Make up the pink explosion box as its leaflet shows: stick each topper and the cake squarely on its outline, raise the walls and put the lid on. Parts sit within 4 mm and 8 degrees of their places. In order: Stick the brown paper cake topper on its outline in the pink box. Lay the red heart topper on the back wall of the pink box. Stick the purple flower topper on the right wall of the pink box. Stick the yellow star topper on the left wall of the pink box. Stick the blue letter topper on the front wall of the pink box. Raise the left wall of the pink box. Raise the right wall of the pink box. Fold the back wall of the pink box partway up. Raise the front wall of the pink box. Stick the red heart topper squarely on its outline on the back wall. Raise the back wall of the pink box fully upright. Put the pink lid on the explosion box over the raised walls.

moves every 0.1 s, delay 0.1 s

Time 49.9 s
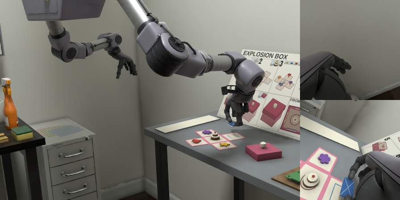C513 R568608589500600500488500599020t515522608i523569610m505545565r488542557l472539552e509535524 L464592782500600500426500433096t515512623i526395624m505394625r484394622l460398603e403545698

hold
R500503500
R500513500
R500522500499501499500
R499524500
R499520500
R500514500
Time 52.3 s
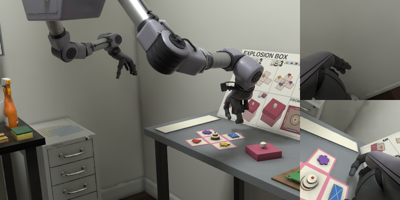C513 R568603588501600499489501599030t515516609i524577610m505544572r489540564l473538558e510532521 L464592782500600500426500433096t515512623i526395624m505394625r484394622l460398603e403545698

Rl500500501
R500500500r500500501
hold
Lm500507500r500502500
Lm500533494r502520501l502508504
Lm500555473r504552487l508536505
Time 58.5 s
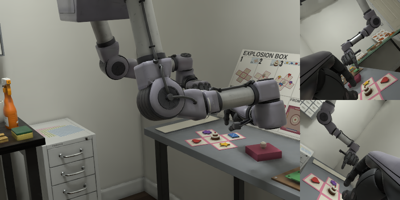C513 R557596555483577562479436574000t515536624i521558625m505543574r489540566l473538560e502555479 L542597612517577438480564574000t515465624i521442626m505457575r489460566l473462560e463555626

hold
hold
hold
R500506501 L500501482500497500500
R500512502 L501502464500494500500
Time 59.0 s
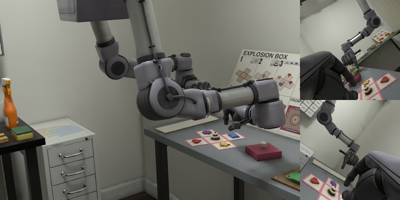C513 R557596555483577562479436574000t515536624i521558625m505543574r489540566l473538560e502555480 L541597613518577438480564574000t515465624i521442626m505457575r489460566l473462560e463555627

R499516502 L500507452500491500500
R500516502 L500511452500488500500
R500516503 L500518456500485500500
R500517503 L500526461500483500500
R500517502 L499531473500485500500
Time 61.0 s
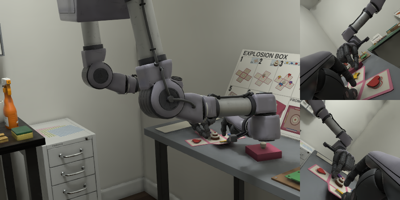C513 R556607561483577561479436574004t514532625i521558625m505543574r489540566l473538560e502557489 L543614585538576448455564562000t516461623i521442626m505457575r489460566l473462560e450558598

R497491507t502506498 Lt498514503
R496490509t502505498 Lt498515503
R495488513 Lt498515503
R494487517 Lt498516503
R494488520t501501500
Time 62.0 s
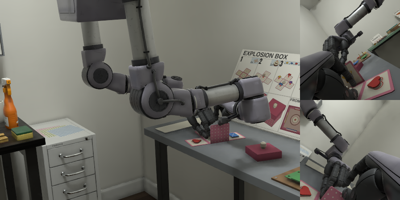C513 R552598575483577562479436574000t516537624i521558625m505543574r489540566l473538560e496559499 L543613585538576448455565562000t516462624i521442626m505457575r489460566l473462560e450558598

R497503511 Lt496520502
R498501505 Lt496521502
R500494497t500501500 L499503499
R502488492 L499501499t496521503
R503486485 L499499499t496521503
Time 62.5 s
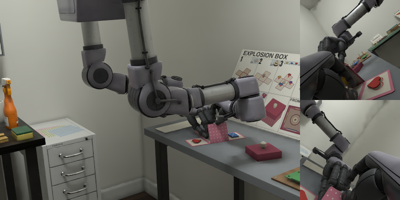C513 R551598579483577562479436574001t515534625i521558625m505543574r489540566l473538560e495559504 L543613584538576448455565562000t515463624i521442626m505457575r489460566l473462560e450558598

R502489484500501500500 L500495502501502500500
R495496493500508500500 L500485516501507500500
R487504506500516500500 L500477534500513500500t498514501
R480515516501520500500 L499480551500517500500t500501500
R480523517500520500500 L500489557500518500500t503486498
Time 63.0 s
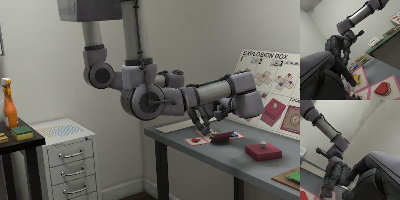C513 R550594575489577563487436576000t515535625i521558625m505543574r489540566l473538560e488559498 L543608590533577445461564566017t512482627i521442626m505457575r489460566l473462560e452559604

R486526512500515500500 L502501549500517500500t503484498
R492523506500510500500 L502508536500514500500t502487498
R497515501500506500500 L502507519500509500500
L500503507
R499501500 L499501500
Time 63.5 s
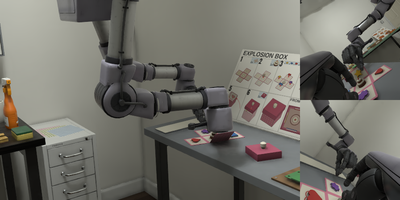C513 R544605580505577564506436576000t515536625i521558625m505543574r489540566l473538560e473557503 L542607611518576438479565573001t515466625i521442626m505457575r489460566l473462560e467554625

hold
hold
hold
hold
R500500501
hold
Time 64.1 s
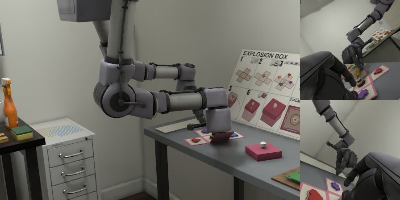C513 R544605580505577564506436576000t515536625i521558625m505543574r489540566l473538560e473557503 L542607611518577438480564574001t515465624i521442626m505457575r489460566l473462560e468554625

hold
hold
R500514501500499499500 L499506501
R500526503500498499500 L498511501500499501500
R500526501 L499513501
R500515498 L500511500
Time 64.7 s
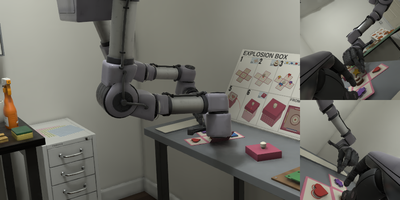C513 R544611581504577564505436576000t515536625i521558625m505543574r489540566l473538560e476557504 L542609611518577438479564574001t515465624i521442626m505457575r489460566l473462560e468554626

L501509498
R499503499t500495501 L501507496
Rt499493501 L502503493
Rt499492502 L502500491
Rt499491502 L501496492
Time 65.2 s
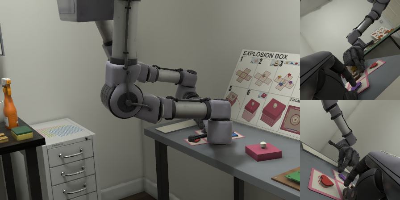C513 R544614581504576564504436576000t516541623i521558625m505543574r489540566l473538560e477558503 L542613610518577438478564574000t515464624i521442626m505457575r489460566l473462560e471553625

Rt499490503 L500493494
Rt499489503 L500490495t501497500
L500488496t502495499
Rt499488503 L500489496t502494499
Rt499487503 L500491496499500500500t502493498
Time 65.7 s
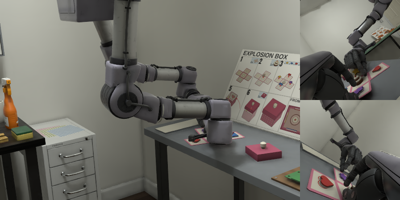C513 R544614581504576564504435576000t516539623i521558625m505543574r489540566l473538560e477558503 L543609608518577439478564574004t514469625i521442626m505457575r489460566l473462560e468554623

Rt499486503 L500492495
Rt498486503 L501492494t503493498
Rt498485503 L501491492
Rt498485503 L501489490
Rt498484503 L502488486
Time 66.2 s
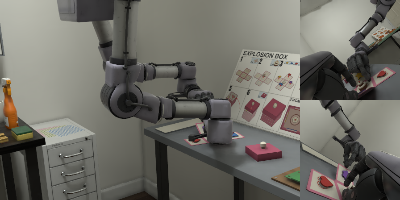C513 R544614581504576564504435576000t516539624i521558625m505543574r489540566l473538560e477558503 L544605607518577439478564574000t515464624i521442626m505457575r489460566l473462560e466555622

R499504499t498483503 L503488483t501499500
L504488480
Rt497482503 L505490479t500502501
Rt497481503 L505494478
L506497478t499503501
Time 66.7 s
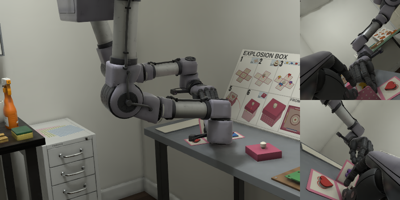C513 R544614581504576565504435576000t516539623i521558625m505543574r489540566l473538560e477558503 L546599599518577438478564574000t516461623i521442626m505457575r489460566l473462560e465556615

Rt497480503 L505501480
Rt497480503 L504503482t498503501
Rt496479503 L502503489t499503501
Lt499501500
R499502500t496478503 L499495502
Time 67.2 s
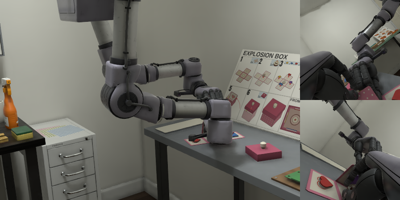C513 R544614581504576565504435576000t516538624i521558625m505543574r489540566l473538560e477558503 L548599589518577438478564573000t515465625i521442626m505457575r489460566l473462560e467556607

R499501500t496478503 L497488507
R499499501t496478503 L496486514
R500494499499499500500 L495489519
R504478492499496500500 L495496525
R510463482500492500500t497486501 L494503530
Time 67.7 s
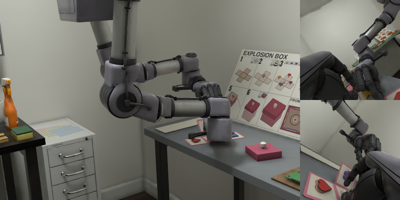C513 R544612582504576565504435576006t514530625i521558625m505543574r489540566l473538560e477558504 L547594595518577439478564574000t515465624i521442626m505457575r489460566l473462560e465557611

R520462468500487500500t500503500 L494513533
R527476456500484500500t503515498 L495520532
R531498450500483500500t503517498 L496528527
R529518452500484500500t502512498 L497532521
R520531467500488501500 L497530514
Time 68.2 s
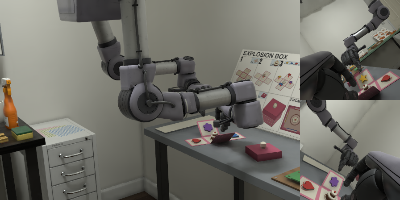C513 R554600565490577563487436576007t514529625i521558625m505543574r489540566l473538560e493557487 L544601610518576438478564573000t515465624i521442626m505457575r489460566l473462560e466555624

R511532483500492501500 L498524508
R503522494 L498515503
R501508499
hold
L500500500
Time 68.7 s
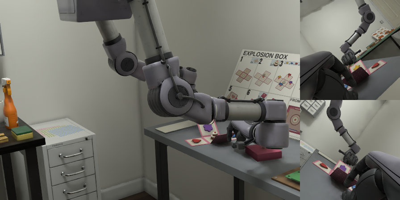C513 R560611556482576562479435573001t515535624i521558625m505543574r489540566l473538560e508556487 L543611614518576438478565573000t515465624i521442626m505457575r489460566l473462560e471552628

hold
hold
L501500501
hold
hold
hold
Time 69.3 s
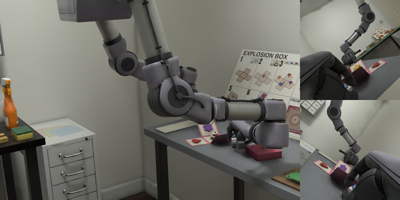C513 R560611556482577562478436574001t515535624i521558625m505543574r489540566l473538560e508556487 L543611614518577438478564574000t515465624i521442626m505457575r489460566l473462560e471552628

R498501504 L501501494
R496501509 L503501487
R495500513501501500500 L504499483500501500500
R495497515 L504496483
R495491520 L505491480
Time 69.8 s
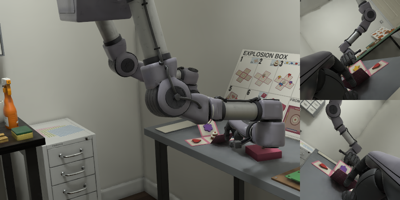C513 R558611560482576562479435573001t515535624i521558625m505543574r489540566l473538560e507556489 L544611609517577438479564574000t515465624i521442626m505457575r489460566l473462560e472553625

R494487524 L506488476
R494489525 L506489475
R495494522 L505493478500499499500
R500497515 L500498484499496499500
R504499507 L495500490497492499500
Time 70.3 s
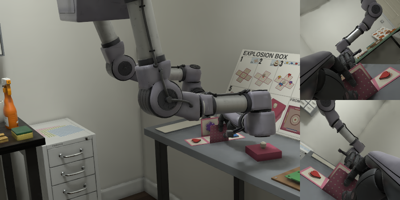C513 R555607571482576562479435573001t515535624i521558625m505543574r489540566l473538560e502558496 L547607598518577438479564574000t515465624i521442626m505457575r489460566l473462560e470555616

R509500503501500500500 L488501490496487499500
R512500503 L486501489495484498500
R513500505501500500500 L484502486495482498500
R511500507501500500500 L487501484495481497500
R509500509502500500500 L489501482495481497500
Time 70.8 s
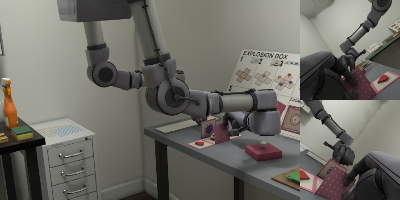C513 R560607574482575563479434572001t515535624i521558625m505543574r489540566l473538560e507557500 L542607592536572440463570561000t515465624i521442626m505457575r489460566l473462560e453559609

R507501509 L491501481495482496500
R506501510501500501500 L493501479496481496500
R503500510501500501500 L495501480496482496500
R501500509 L497501482497485497500
R502501506501500500500 L498501488498490497500
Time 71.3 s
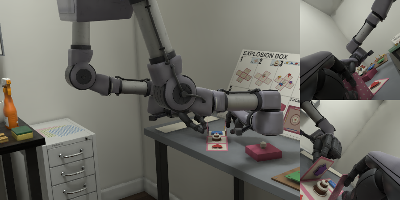C513 R563607578481573565480432570001t515535624i521558625m505543574r489540566l473538560e512556504 L539607582558565450451576542000t515465624i521442626m505457575r489460566l473462560e436557594

R511500507 L493501492499494498500
R520501506 L484502494
R530502508 L473503493
R534503505 L467502493
R528497487499501499500 L476491500501504502500
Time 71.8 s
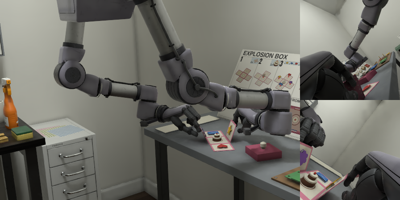C513 R572608582481572566480431570001t515535624i521558625m505543574r489540566l473538560e521553509 L531608578563563454449578537000t515465624i521442626m505457575r489460566l473462560e428555588

R515493465498501499500 L490479509503508503500
R497494452497502499500 L502474516505512504500
R481496452497502499500 L508475520506515506500
R465500460498502500500 L517482523507517507500
R457503467498501500500 L523490522507516506500
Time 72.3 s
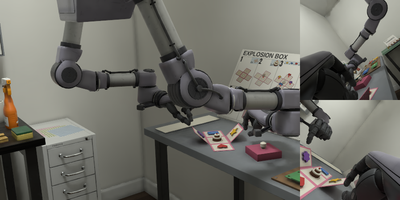C513 R574605564484576564480434573001t515535624i521558625m505543574r489540566l473538560e521553497 L528598584549570449452571551000t515465624i521442626m505457575r489460566l473462560e425555591

R458506476 L525497519505513504500
R465505484 L520501513503508503500
R480503493 L511502507502504502500
L504501502501501501500
R500500500 L500500500
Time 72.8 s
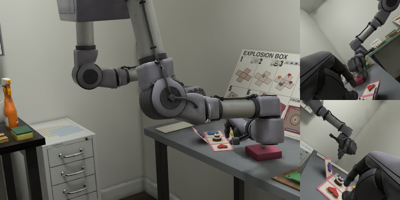C513 R558607554485577562481436574001t515535624i521558625m505543574r489540566l473538560e503555483 L537597591536577447457564564000t515465624i521442626m505457575r489460566l473462560e441558601

hold
hold
R501500500 B500502498
R502500501500499500500 L500500500500499500500 B500504494
R503500502500498500500 L499500500500498500500 B500506489
R504500503500497500500 L499500500500497500500 B499508485
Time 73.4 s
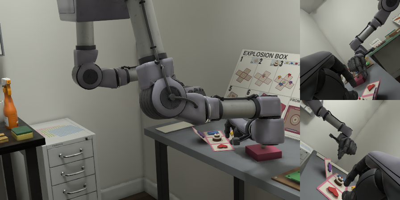C513 R558607554484576563481435574001t515535624i521558625m505543574r489540566l473538560e503555483 L537597591536577447457564564000t515465624i521442626m505457575r489460566l473462560e441558602

R504500502500496500500 L499501499500496500500 B499511482
R504500503500496500500 L499501500500496500500 B499512480
R505500504500496500500 L499500501500496500500 B500513479
R506500503500496500500 L501499500500495500500 B500513479
R506500503500496500500 L500500499500496500500 B500512479
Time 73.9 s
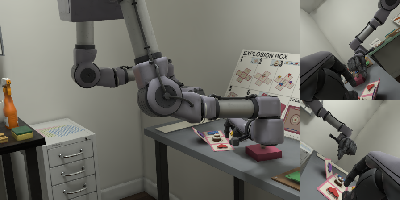C513 R558607554484576563481435574001t515535624i521558625m505543574r489540566l473538560e502555489 L537598591536577447457564564000t515465624i521442626m505457575r489460566l473462560e439558606

R505500503500496500500 L499500499500496500500 B499511481
R504500502499496500500 L499500499500497500500 B499509483
R503500501 L499500500500497500500 B500507487
R502500501500499500500 L500500500 B500505491
hold
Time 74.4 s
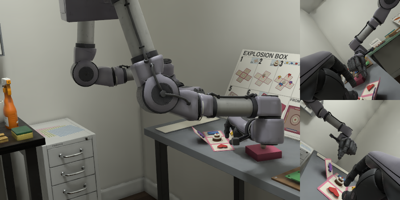C513 R558607554484577562481436574001t515535624i521558625m505543574r489540566l473538560e501555494 L537598591536577447457564564000t515465624i521442626m505457575r489460566l473462560e437558610

hold
hold
hold
hold
R495501500500502500500 L509504491500504500500
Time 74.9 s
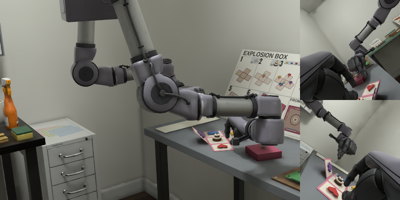C513 R558607554485576563481435574001t515535624i521558625m505543574r489540566l473538560e500555495 L537597591536577447457564564000t515465624i521442626m505457575r489460566l473462560e437558611

R491502500500505500500 L518510481500508500500
R489503499500507500500 L521520479500511500500
R490504499500508500500 L516528485500511500500
R491507500500508500500 L509531493500509500500
R494508500500508500500 L503527497500506500500
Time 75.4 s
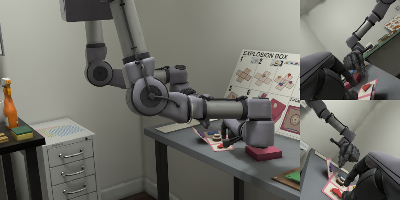C513 R554609554490577564488436576001t515535624i521558625m505543574r489540566l473538560e493556492 L544605583528576442466564569000t515465624i521442626m505457575r489460566l473462560e452558609

R496509500500507500500 L500520500
R497509500500505500500 L499513502501501500500
R499507503500503500500 L499507503
R499505505
R500503508 Lt500506502
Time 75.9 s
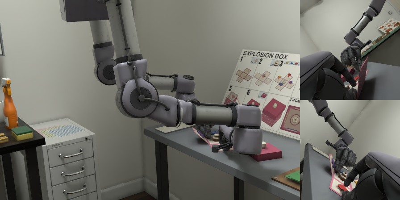C513 R552613554497577564496436576001t515535624i521558625m505543574r489540566l473538560e487556491 L544614583525576441470564571000t515460623i521442626m505457575r489460566l473462560e458558612

R500501509 Lt500508502
R499496508 Lt500509502
R498493506 Lt499510503
R499490504t501502500 Lt499511503
R499488503t502505499 Lt499512503
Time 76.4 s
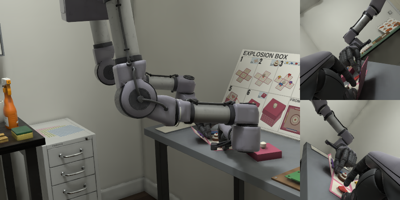C513 R552612557497577564496436577005t514531625i521558625m505543574r489540566l473538560e486557493 L545614584525577441470564571000t516460623i521442626m505457575r489460566l473462560e459558612

R499489503t502506499 Lt499512503
R499490504t502507499 Lt498513503
R499491504 Lt498514503
R499491506t503507498 Lt498515503
R499491507 Lt498515503
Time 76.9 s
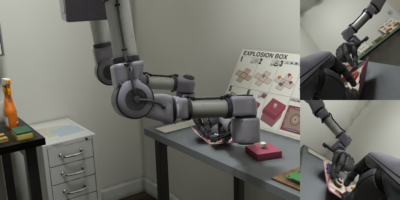C513 R552606558497577564496436577003t514533625i521558625m505543574r489540566l473538560e484557492 L545614583525577441470564571000t516461623i521442626m505457575r489460566l473462560e458558612

R499489510 Lt498516503
R498488514t502504499 Lt498516503
R498488517 Lt497517503
R498489520t500501500 Lt497518503
R499490521t500499500
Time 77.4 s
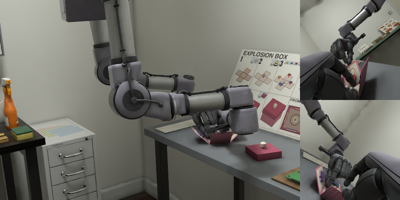C513 R552601563497577564496436577000t517540623i521558625m505543574r489540566l473538560e483558495 L545614583525576441470564570000t516461623i521442626m505457575r489460566l473462560e458558612

R499493523t499498501 Lt497519503
R499497522t499497501 Lt497519503
R499501520t499497501 Lt497520503
R499503518 Lt497520503
R499503512t499497500 Lt496521503
